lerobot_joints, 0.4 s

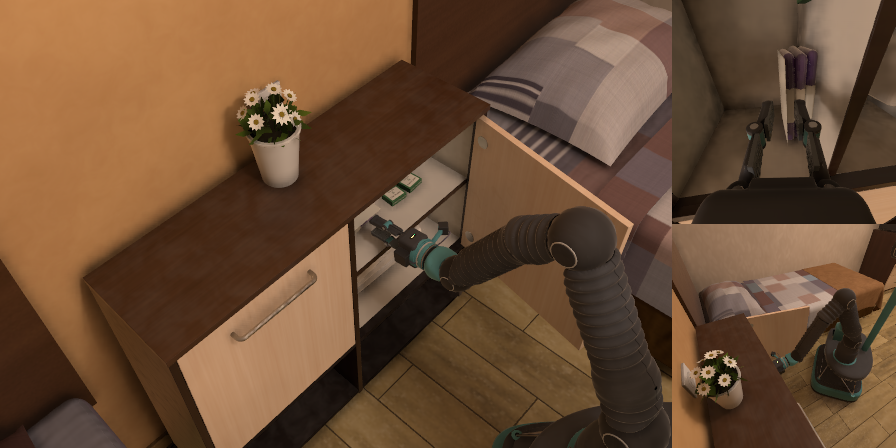R joints 49 24 125 -4 -52 92, 511 -492 62, 70 -71 -12, -9 9 -99, 25. Torso joints 81. Camera 550 558 1263, 4 -66 -75, -100 1 -5
{"j1.pos": 48.6, "j2.pos": 23.9, "j3.pos": 125.2, "j4.pos": -3.9, "j5.pos": -52.1, "j6.pos": 92.0, "grip.pos": 26, "t1.pos": 81.4}

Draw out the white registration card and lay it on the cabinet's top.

{"j1.pos": 50.3, "j2.pos": 31.1, "j3.pos": 120.3, "j4.pos": -5.2, "j5.pos": -61.7, "j6.pos": 92.6, "grip.pos": 26, "t1.pos": 81.4}
